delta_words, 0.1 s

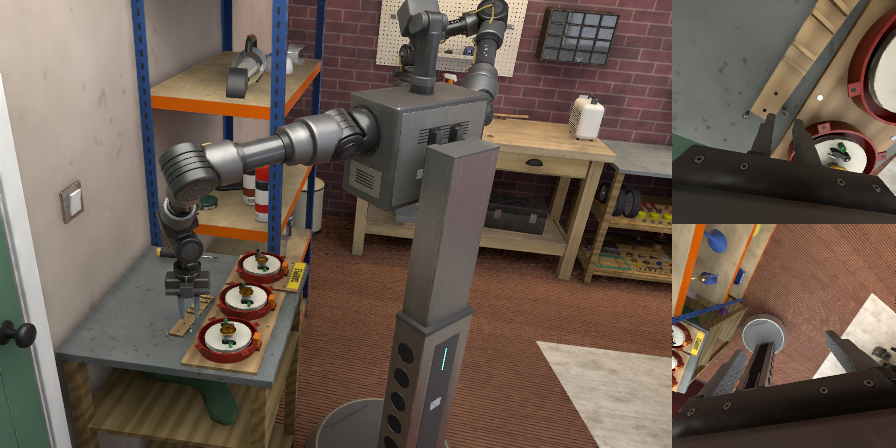R 282 497 1943, 0 100 0, 77 0 64, 110. L -327 889 1222, 0 100 0, 99 0 14, 25. Base. Camera 949, 3 44 90, 100 -7 0

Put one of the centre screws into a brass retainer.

R right 0 L right 1 down 4 away 1 B500500500
